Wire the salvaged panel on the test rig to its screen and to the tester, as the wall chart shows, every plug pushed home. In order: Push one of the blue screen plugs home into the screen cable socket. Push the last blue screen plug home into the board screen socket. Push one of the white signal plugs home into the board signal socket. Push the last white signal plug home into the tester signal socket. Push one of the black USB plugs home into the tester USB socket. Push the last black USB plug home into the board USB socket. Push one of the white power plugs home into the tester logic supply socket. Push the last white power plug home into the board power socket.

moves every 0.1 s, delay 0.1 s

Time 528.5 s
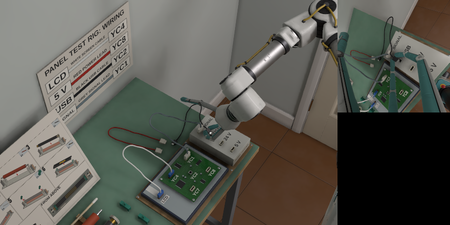C551 R529840503463584540566554447090t500368681i511503699m490501699e614746532

R503506497515489517500
R503506497513491515500
R502504497511492513500
hold
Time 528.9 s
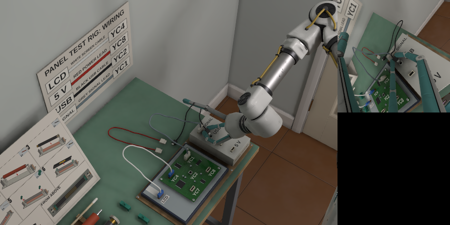C551 R528841503445569546560572465090t500368681i511503699m490501699e616751533

hold
hold
hold
hold
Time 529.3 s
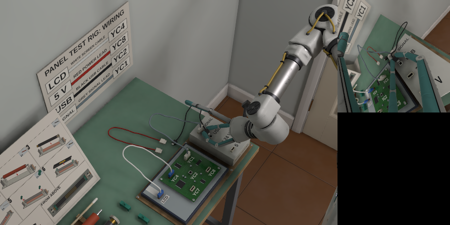C551 R528841503440564547558576470090t500368681i511503699m490501699e617752533

hold
hold
R500500499
hold
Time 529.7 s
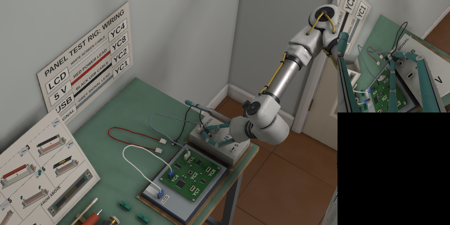C551 R528841503440564548558576470090t500368681i511503699m490501699e617753533

hold
hold
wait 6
R500500498
R501501498
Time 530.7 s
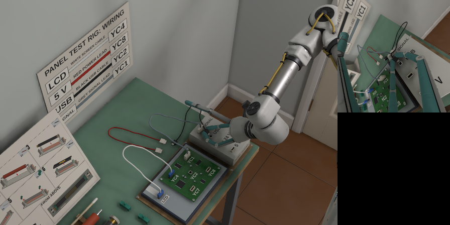C551 R528842503440564548558576470090t500368681i511503699m490501699e617753533

R501500497499500499500
R502498497498500497500
R503496497497500496500e507490501
R503496497496500495500e508490500
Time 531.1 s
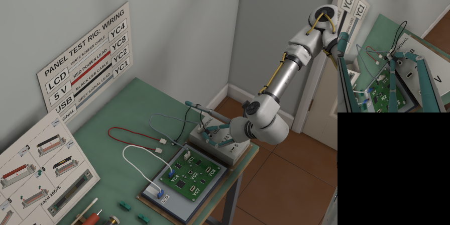C551 R529842502441566546559574469090t500368681i511503699m490501699e617752533

R503496497496500494500
R503496497495500493500
R502496497493500491500
R502496498492500489500
